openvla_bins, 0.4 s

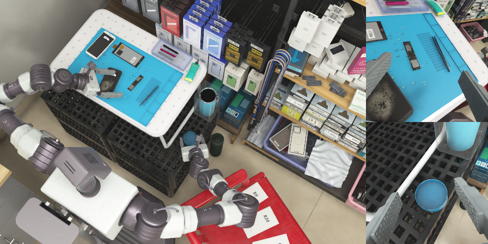R 37 75 2031, -12 -49 86, 99 -16 5, 80. L -272 -155 1824, 80 0 59, 33 83 -45, 104. Camera 2473, -1 -37 -93

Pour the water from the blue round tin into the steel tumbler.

128 128 130 128 128 128 196 128 129 130 128 128 128 255
